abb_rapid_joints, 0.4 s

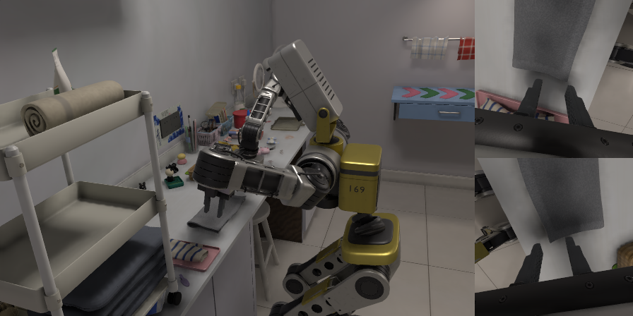R joints 129 22 -116 124 104 -66 7, 349 -60 835, 20 -3 -98, 98 -7 21, 37. L joints 128 46 -120 129 98 -71 -17, 371 162 837, 21 -1 -98, -98 6 -21, 37. Torso joints 234. Base. Camera -159 1219 1492, 35 -86 -37, -93 -36 -6
T_ROB_R: MoveAbsJ [128.6,21.6,-116.3,123.7,103.8,-65.8,7.1], vmax, fine, tool0;
T_ROB_R: g_MoveTo 36.8;
T_ROB_L: MoveAbsJ [127.6,46.1,-119.7,128.8,97.6,-70.7,-16.8], vmax, fine, tool0;
T_ROB_L: g_MoveTo 36.8;
Set_torso [234.4];
Set_base [0.0,0.0,0.0];

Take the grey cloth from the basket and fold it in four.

T_ROB_R: MoveAbsJ [127.4,23.8,-112.7,115.2,114.4,-72.2,-4.7], vmax, fine, tool0;
T_ROB_L: MoveAbsJ [127.7,43.5,-116.2,118.6,109.7,-77.2,-26.3], vmax, fine, tool0;
Set_base [-0.1,0.0,0.0];
